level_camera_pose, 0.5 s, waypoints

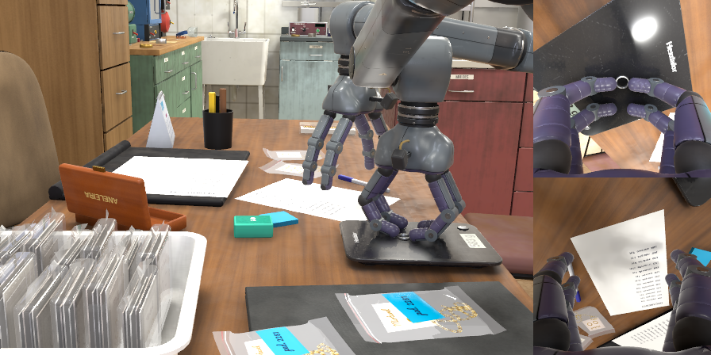R 158 287 1137, 0 100 0, -73 0 -68, 151, tips 22 -87 176, 22 87 176, -22 87 176, -22 -87 176. L 224 337 926, 0 100 0, -87 0 49, 15, tips 22 17 156, 22 -17 156, -22 -17 156, -22 18 156. Camera 1101, 0 26 97, 100 -2 0
R539572534500600500427500432151t500500500i500500500m500500500r500500500 L556584481500600500413500549015t500500500i500500500m500500500r500500500

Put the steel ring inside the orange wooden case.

L556585481500600500413500549017t500502500m500509500r500491500
